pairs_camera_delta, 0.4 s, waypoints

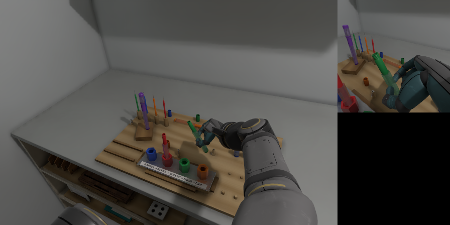R 83 77 626, -61 52 60, 24 -60 76, 4, tips 14 26 90, 15 49 91, 5 37 53. Base. Camera 1354, -9 -80 -59

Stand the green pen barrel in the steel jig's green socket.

position x=-46 y=+16 z=-29 rotation rx=+6.0 ry=-13.9 rz=+18.9 grip=-4 thumb thumb_x=+0 thumb_y=+5 thumb_z=-2 index index_x=+1 index_y=-4 index_z=-1 middle middle_x=+0 middle_y=+0 middle_z=+0 | base forward=+0 left=+0 turn_left=+0.0
